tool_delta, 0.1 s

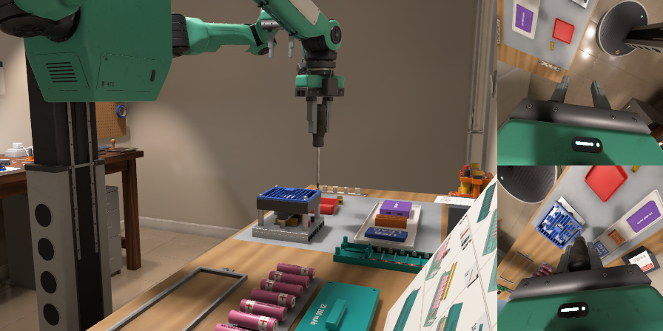R 165 66 1005, -1 100 0, 86 1 52, 29. L 96 -133 1276, 0 100 -1, -98 0 17, 45. Base. Camera 309, 0 15 99, 100 1 0

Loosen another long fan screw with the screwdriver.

R499500503500500441471 L500499500 B500500500
